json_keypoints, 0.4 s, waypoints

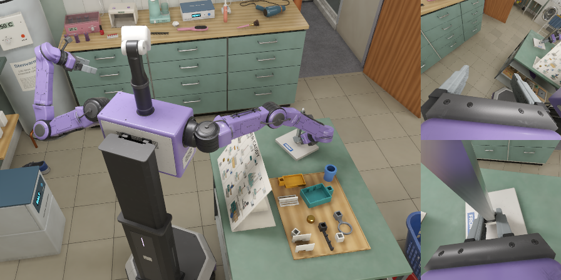R 543 -542 60, 42 57 -71, 80 -60 -1, 25. L 316 452 419, 61 -50 -62, -57 -82 10, 94. Base. Camera -881 -658 1419, 65 28 -70, 36 -93 -3
{"right": {"points": [492.4, -609.7, 145.0, 525.0, -528.0, 60.3, 561.0, -555.1, 60.0]}, "left": {"points": [242.8, 511.6, 493.0, 283.7, 405.3, 424.7, 348.3, 498.5, 413.3]}, "base": [0.0, 0.0, 0.000]}

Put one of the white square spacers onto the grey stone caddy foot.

{"right": {"points": [491.9, -609.2, 127.9, 535.1, -535.5, 43.1, 551.0, -547.6, 43.0]}, "left": {"points": [242.6, 511.9, 492.8, 283.5, 405.5, 424.6, 348.1, 498.8, 413.1]}, "base": [0.1, 0.0, 0.000]}
